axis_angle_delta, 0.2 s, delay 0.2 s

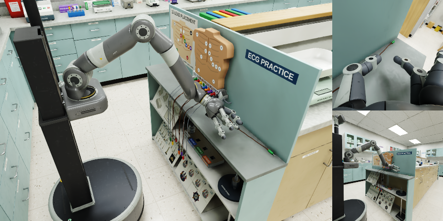R 704 -426 845, 47 -79 -40, -80 -57 19, 32, tips 0 -29 176, 30 125 157, 0 27 178, -30 125 157. Base. Camera 5 -1159 1580, 33 76 -56, 91 -42 -2

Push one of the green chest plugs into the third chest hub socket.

position: 0.9 -1.2 -0.7; rotation: 0.74 -0.45 -0.50 3.5; thumb: 0.0 0.0 0.0; middle: 0.0 0.0 0.0; ring: 0.0 -0.1 0.0
